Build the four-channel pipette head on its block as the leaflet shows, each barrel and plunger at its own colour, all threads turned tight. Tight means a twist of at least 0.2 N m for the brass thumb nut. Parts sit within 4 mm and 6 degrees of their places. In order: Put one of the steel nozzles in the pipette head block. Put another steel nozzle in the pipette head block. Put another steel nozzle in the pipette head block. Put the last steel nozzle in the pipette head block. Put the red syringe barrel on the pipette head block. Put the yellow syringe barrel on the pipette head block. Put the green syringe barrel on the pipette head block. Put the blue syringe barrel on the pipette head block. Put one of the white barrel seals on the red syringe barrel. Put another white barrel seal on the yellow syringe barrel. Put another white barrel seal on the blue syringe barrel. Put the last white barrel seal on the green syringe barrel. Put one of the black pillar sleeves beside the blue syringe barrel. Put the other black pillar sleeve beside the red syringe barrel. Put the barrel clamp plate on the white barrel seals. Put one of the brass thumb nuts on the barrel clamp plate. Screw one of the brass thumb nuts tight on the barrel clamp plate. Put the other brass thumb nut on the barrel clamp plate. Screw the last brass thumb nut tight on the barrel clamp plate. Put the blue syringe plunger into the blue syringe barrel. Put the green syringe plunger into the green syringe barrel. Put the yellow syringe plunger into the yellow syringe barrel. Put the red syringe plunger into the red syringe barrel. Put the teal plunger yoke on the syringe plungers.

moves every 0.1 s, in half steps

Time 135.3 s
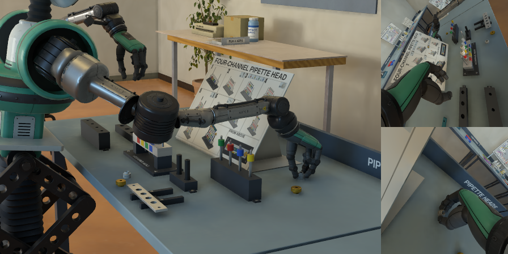C515 R577637651499600499590501543014t515530624i524559625m506559625r490540562l479539557e484584596 L456584737501600500417501556033t515477625i523429625m506429626r490460566l479461560e373556802

hold
R500488500
R500468500r500501499l500500499
R500448500
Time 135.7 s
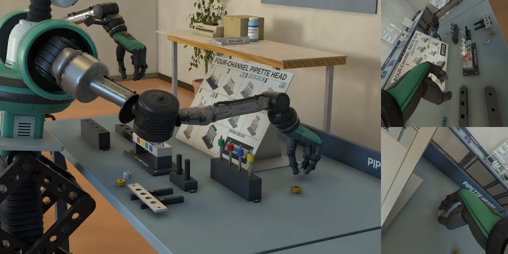C515 R577633651499600499590501543014t515530624i524559625m506559625r490541561l479540555e484583596 L456584737501600500417501556033t515477625i523429625m506429626r490460566l479461560e373556802

R497436501
R497430501
R500424500
R500418500
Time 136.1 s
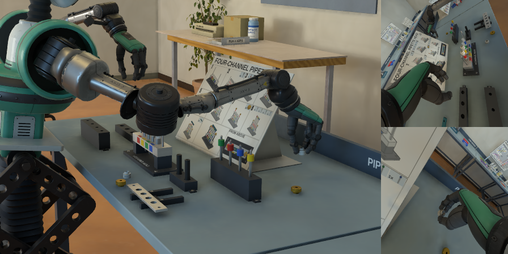C515 R577618651499600499590501543014t515530624i524559625m506559625r490541561l479540555e485579595 L456584737501600500417501556033t515477625i523429625m506429626r490460566l479461560e373556802

R498412499
R498414499
R498426499
R498450499
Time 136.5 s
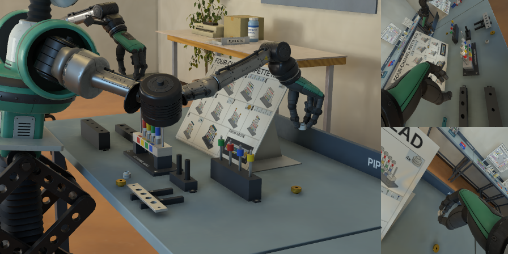C515 R577601651499600499590501543014t515530624i524559625m506559625r490541561l479540555e487574595 L456583737501600500417501556033t515477625i523429625m506429626r490460566l479461560e373556802

R498476499
Rt502505499
hold
hold
